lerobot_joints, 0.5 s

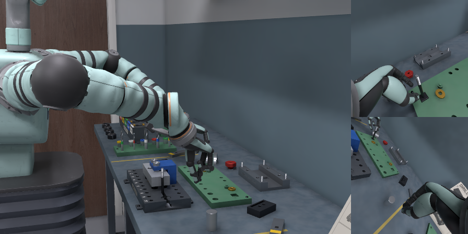R joints 50 97 -60 126 76 -48 55, 427 -325 155, 0 0 -100, 96 26 0, 0, tips 12 32 105, 16 41 105, 6 37 60. L joints 84 54 -105 84 65 -17 90, 598 162 76, 0 -46 -89, -100 -1 0, 10, tips 13 -23 104, 13 -55 106, 5 -37 63. Torso joints 312. Base. Camera 120 -1240 500, 26 95 -20, 96 -26 -1
{"right_j1.pos": 49.8, "right_j2.pos": 96.6, "right_j3.pos": -59.5, "right_j4.pos": 125.8, "right_j5.pos": 76.4, "right_j6.pos": -48.0, "right_j7.pos": 55.4, "right_grip.pos": 0, "right_thumb_x.pos": 11.7, "right_thumb_y.pos": 32.0, "right_thumb_z.pos": 104.5, "right_index_x.pos": 15.5, "right_index_y.pos": 40.8, "right_index_z.pos": 104.8, "right_middle_x.pos": 5.6, "right_middle_y.pos": 36.7, "right_middle_z.pos": 59.7, "left_j1.pos": 84.0, "left_j2.pos": 54.1, "left_j3.pos": -105.3, "left_j4.pos": 83.6, "left_j5.pos": 64.8, "left_j6.pos": -17.0, "left_j7.pos": 90.2, "left_grip.pos": 12, "left_thumb_x.pos": 12.7, "left_thumb_y.pos": -23.3, "left_thumb_z.pos": 104.2, "left_index_x.pos": 13.0, "left_index_y.pos": -55.0, "left_index_z.pos": 105.6, "left_middle_x.pos": 5.4, "left_middle_y.pos": -36.6, "left_middle_z.pos": 62.6, "t1.pos": 312.4, "forward.pos": 0.0, "left.pos": 0.0, "turn_left.pos": 0.0}

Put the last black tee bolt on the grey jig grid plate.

{"right_j1.pos": 49.9, "right_j2.pos": 96.6, "right_j3.pos": -59.5, "right_j4.pos": 125.8, "right_j5.pos": 76.4, "right_j6.pos": -48.0, "right_j7.pos": 55.4, "right_grip.pos": 0, "right_thumb_x.pos": 12.0, "right_thumb_y.pos": 34.9, "right_thumb_z.pos": 103.7, "right_index_x.pos": 15.5, "right_index_y.pos": 41.8, "right_index_z.pos": 104.7, "right_middle_x.pos": 5.6, "right_middle_y.pos": 36.7, "right_middle_z.pos": 60.3, "left_j1.pos": 80.2, "left_j2.pos": 52.3, "left_j3.pos": -101.4, "left_j4.pos": 82.4, "left_j5.pos": 59.8, "left_j6.pos": -19.7, "left_j7.pos": 93.8, "left_grip.pos": 13, "left_thumb_x.pos": 13.0, "left_thumb_y.pos": -23.0, "left_thumb_z.pos": 104.6, "left_index_x.pos": 12.8, "left_index_y.pos": -55.3, "left_index_z.pos": 105.7, "left_middle_x.pos": 5.2, "left_middle_y.pos": -36.6, "left_middle_z.pos": 62.1, "t1.pos": 312.4, "forward.pos": 0.0, "left.pos": 0.0, "turn_left.pos": 0.0}
